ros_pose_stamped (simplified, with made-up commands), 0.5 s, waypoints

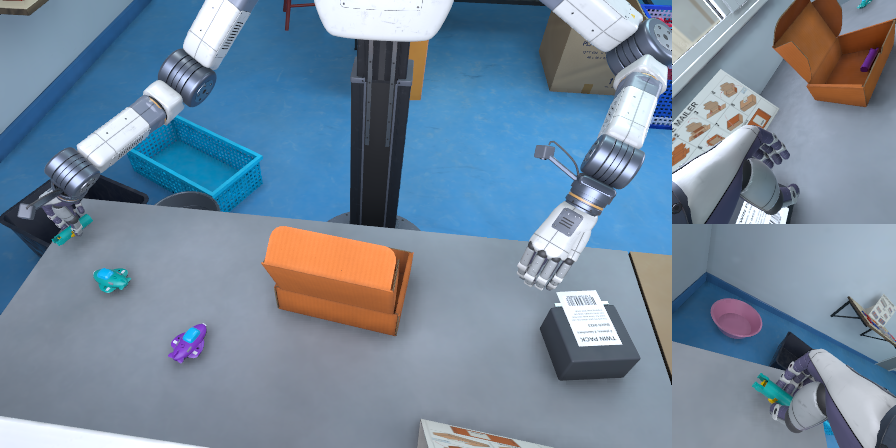R 455 -643 811, 1 0 -100, -37 -93 0, 19, tips 15 28 125, 21 62 126, 4 61 126, -13 61 121, -27 56 109. L 504 327 896, 0 0 -100, -80 61 0, 37, tips 15 -21 124, 21 -73 125, 4 -73 125, -13 -73 122, -27 -76 109. Base. Camera 1093 57 1608, -67 -11 -74, -14 99 -1
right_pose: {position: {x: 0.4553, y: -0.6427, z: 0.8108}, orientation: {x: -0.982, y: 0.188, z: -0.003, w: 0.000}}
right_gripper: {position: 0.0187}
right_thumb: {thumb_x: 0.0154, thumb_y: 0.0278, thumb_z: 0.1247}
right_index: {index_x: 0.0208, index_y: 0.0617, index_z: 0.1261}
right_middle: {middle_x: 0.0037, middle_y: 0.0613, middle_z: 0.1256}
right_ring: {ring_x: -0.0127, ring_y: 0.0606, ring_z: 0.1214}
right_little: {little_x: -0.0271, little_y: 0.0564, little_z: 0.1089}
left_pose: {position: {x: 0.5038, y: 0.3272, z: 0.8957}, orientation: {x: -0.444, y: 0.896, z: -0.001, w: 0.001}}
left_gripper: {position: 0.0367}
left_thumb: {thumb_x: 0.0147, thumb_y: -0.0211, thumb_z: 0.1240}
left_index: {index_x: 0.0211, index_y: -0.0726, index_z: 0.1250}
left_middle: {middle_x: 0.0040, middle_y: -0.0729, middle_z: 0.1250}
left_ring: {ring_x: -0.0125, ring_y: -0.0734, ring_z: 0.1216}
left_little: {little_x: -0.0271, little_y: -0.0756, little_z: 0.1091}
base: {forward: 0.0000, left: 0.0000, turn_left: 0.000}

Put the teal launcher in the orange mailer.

right_pose: {position: {x: 0.4538, y: -0.6208, z: 0.8647}, orientation: {x: -0.988, y: 0.153, z: -0.002, w: 0.001}}
right_gripper: {position: 0.0043}
right_thumb: {thumb_x: 0.0163, thumb_y: 0.0436, thumb_z: 0.1206}
right_index: {index_x: 0.0203, index_y: 0.0518, index_z: 0.1232}
right_middle: {middle_x: 0.0040, middle_y: 0.0560, middle_z: 0.1236}
right_ring: {ring_x: -0.0125, ring_y: 0.0590, ring_z: 0.1206}
right_little: {little_x: -0.0271, little_y: 0.0563, little_z: 0.1089}
left_pose: {position: {x: 0.5035, y: 0.3273, z: 0.8957}, orientation: {x: -0.444, y: 0.896, z: -0.001, w: 0.001}}
left_gripper: {position: 0.0364}
left_thumb: {thumb_x: 0.0149, thumb_y: -0.0216, thumb_z: 0.1240}
left_index: {index_x: 0.0210, index_y: -0.0727, index_z: 0.1250}
left_middle: {middle_x: 0.0040, middle_y: -0.0730, middle_z: 0.1250}
left_ring: {ring_x: -0.0125, ring_y: -0.0733, ring_z: 0.1216}
left_little: {little_x: -0.0271, little_y: -0.0749, little_z: 0.1091}
